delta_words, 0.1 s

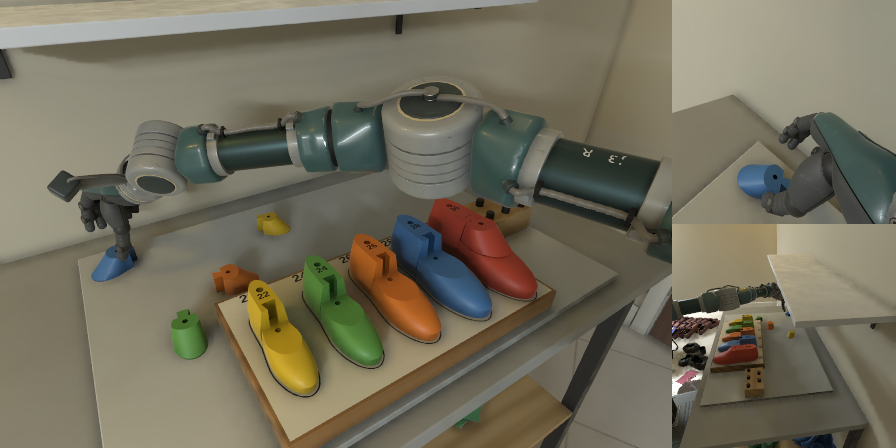R -358 356 526, -30 95 4, -72 -25 64, 65, tips 15 6 124, 24 87 125, 6 87 126, -10 40 66, -21 39 59. Base. Camera 1226, -1 54 84, 100 1 0

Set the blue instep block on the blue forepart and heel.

R right 2 down 12 near 1 tipaway 0 close 9t500505500i500495500m500495500r500500499l501500500 B500500500
